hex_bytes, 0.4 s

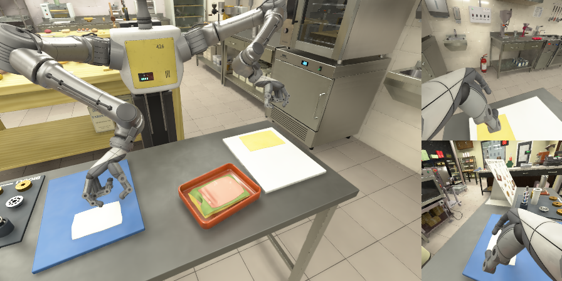R -272 467 388, 29 78 -55, -89 1 -45, 24, tips 15 23 123, 17 79 124, 7 47 81, -11 43 71. L 278 394 812, 20 81 -56, -94 0 -34, 24, tips 15 -23 122, 17 -79 123, 7 -47 81, -11 -43 71. Base. Camera 550, 0 57 82, 100 1 0

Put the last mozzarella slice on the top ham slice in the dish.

6DCC138227BE830860C3D8008008008008008008008008008008008008008047FD800800800C57800800800800800800800800800800800800800800800
